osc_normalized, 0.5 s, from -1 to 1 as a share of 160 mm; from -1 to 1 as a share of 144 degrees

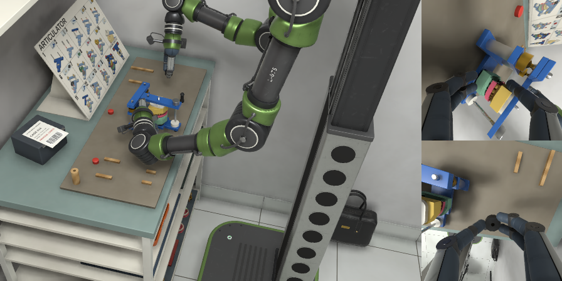R 463 -235 988, 9 -1 -100, 28 -96 3, 19, tips 0 -18 145, 12 17 146, -12 18 146. L 474 -43 929, 13 -81 -58, 43 -48 77, 50, tips 0 34 146, 12 -33 146, -12 -33 146. Base. Camera 102 1089 1947, 10 -72 -68, -97 -21 8

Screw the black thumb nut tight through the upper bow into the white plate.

[-0.079, 0.641, 0.113, -0.001, 0.022, 0.060, 0.94, 0.000, 0.000, 0.000, 0.000, 0.000, 0.000, 0.000, 0.000, 0.000, 0.000, 0.002, 0.000, 0.000, 0.000, 0.000, 0.21, 0.000, 0.000, 0.000, 0.000, 0.000, 0.000, 0.000, 0.000, 0.000, 0.000, 0.000, 0.000]
